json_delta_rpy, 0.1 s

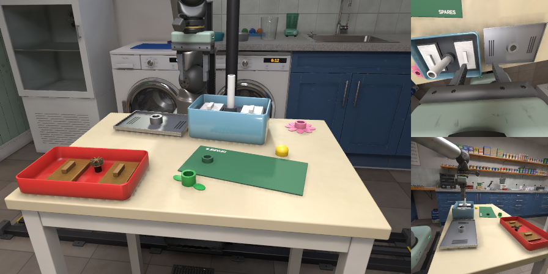R 389 69 165, 0 0 -100, -13 -99 0, 59. Camera 1230 224 360, -90 -13 -41, -14 99 -1

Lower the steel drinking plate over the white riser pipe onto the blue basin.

{"arm": {"position": {"x": -3.0, "y": -20.2, "z": -13.9}}}
